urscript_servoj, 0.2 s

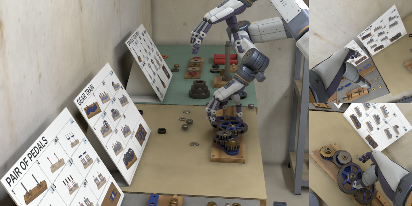R joints 74 28 -97 128 33 -84 87, 417 -7 88, 0 0 -100, 95 30 0, 78, tips 15 0 125, 24 93 126, 6 93 126, -10 40 66, -22 40 59. L joints 99 75 -55 119 88 -100 42, 440 338 417, 0 0 -100, -100 0 0, 96, tips 15 12 123, 21 -106 124, 4 -106 125, -13 -107 122, -28 -104 102. Torso joints 712. Base. Camera 415 1651 727, 14 -93 -33, -99 -14 -2
servoj([1.2916, 0.4951, -1.6955, 2.2392, 0.5749, -1.4712, 1.5127]) # right
rq_move(48) # right
set_thumb([0.015, 0.000, 0.125]) # right
set_index([0.024, 0.093, 0.126]) # right
set_middle([0.006, 0.093, 0.126]) # right
set_ring([-0.010, 0.040, 0.066]) # right
set_little([-0.022, 0.040, 0.059]) # right
servoj([1.7234, 1.3057, -0.9586, 2.0835, 1.5274, -1.7480, 0.7359]) # left
rq_move(0) # left
set_thumb([0.015, 0.012, 0.123]) # left
set_index([0.021, -0.106, 0.124]) # left
set_middle([0.004, -0.106, 0.125]) # left
set_ring([-0.013, -0.107, 0.122]) # left
set_little([-0.028, -0.104, 0.102]) # left
set_torso([0.712])
set_base([0.000, 0.000, 0.0000])

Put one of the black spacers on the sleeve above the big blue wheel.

servoj([1.3282, 0.5964, -1.6705, 2.1825, 0.6363, -1.3526, 1.4010]) # right
rq_move(49) # right
set_thumb([0.015, 0.001, 0.125]) # right
set_little([-0.021, 0.039, 0.059]) # right
servoj([1.7232, 1.3045, -0.9591, 2.0838, 1.5265, -1.7483, 0.7368]) # left
set_base([0.000, 0.000, -0.0003])
